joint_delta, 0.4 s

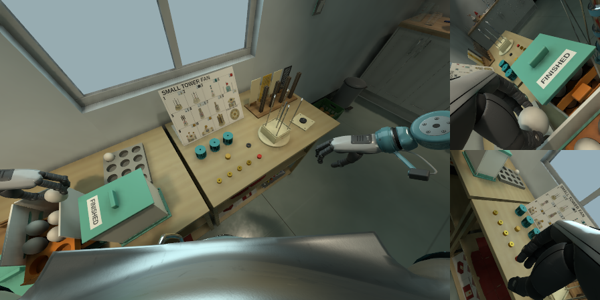R joints 1 104 -26 119 129 -31 -63, 340 -353 253, 3 2 -100, 51 86 3, 25, tips 15 27 125, 21 67 125, 5 67 125. L joints -17 54 40 98 94 -99 -74, 286 492 241, 1 1 -100, -39 92 0, 33, tips 15 -21 124, 22 -70 126, 4 -69 125. Torso joints 409. Base. Head -3 55. Camera 109 -4 675, 57 -3 -82, -5 -100 0

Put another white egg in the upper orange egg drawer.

R502503499501502500500501t500500499i500500500m500500500 L266438676606568496443486t501488498i499509498m500502499 T499 B500500500
